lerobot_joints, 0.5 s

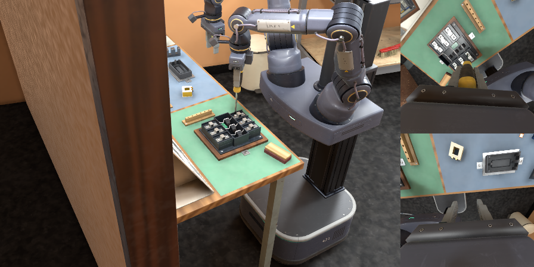R joints -46 -3 -48 114 -24 69 7, 339 -290 1028, 0 0 -100, 0 -100 0, 45. L joints -15 30 29 88 -29 81 8, 416 18 1070, 0 0 -100, -69 -73 0, 29. Torso joints 500. Base. Camera 1146 1091 1915, -36 -67 -64, -88 48 0
{"right_j1.pos": -46.2, "right_j2.pos": -2.6, "right_j3.pos": -47.8, "right_j4.pos": 114.2, "right_j5.pos": -23.5, "right_j6.pos": 68.7, "right_j7.pos": 7.1, "right_grip.pos": 41, "left_j1.pos": -15.4, "left_j2.pos": 30.0, "left_j3.pos": 29.2, "left_j4.pos": 88.2, "left_j5.pos": -29.1, "left_j6.pos": 81.3, "left_j7.pos": 8.2, "left_grip.pos": 26, "t1.pos": 500.3, "forward.pos": 0.0, "left.pos": 0.0, "turn_left.pos": 0.0}

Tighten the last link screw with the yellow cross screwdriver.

{"right_j1.pos": -46.2, "right_j2.pos": -2.4, "right_j3.pos": -47.9, "right_j4.pos": 114.2, "right_j5.pos": -23.4, "right_j6.pos": 68.6, "right_j7.pos": 6.9, "right_grip.pos": 41, "left_j1.pos": -12.9, "left_j2.pos": 31.0, "left_j3.pos": 32.3, "left_j4.pos": 89.4, "left_j5.pos": -30.9, "left_j6.pos": 80.3, "left_j7.pos": 3.0, "left_grip.pos": 0, "t1.pos": 500.8, "forward.pos": 0.0, "left.pos": 0.0, "turn_left.pos": 0.0}
